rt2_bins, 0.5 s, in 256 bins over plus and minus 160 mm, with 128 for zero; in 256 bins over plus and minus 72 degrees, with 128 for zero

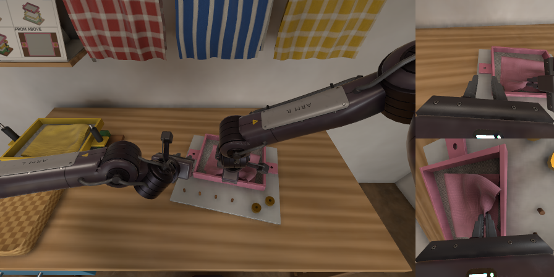R 496 -83 39, 37 -8 -92, -90 20 -38, 4. L 499 80 108, 75 -19 -63, -25 -97 0, 29. Base. Head 0 47. Camera 135 1 595, 68 0 -73, 0 -100 0

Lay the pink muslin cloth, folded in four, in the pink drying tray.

0 128 128 127 125 114 128 240 152 146 124 129 133 131 196 128 128 128 128 128
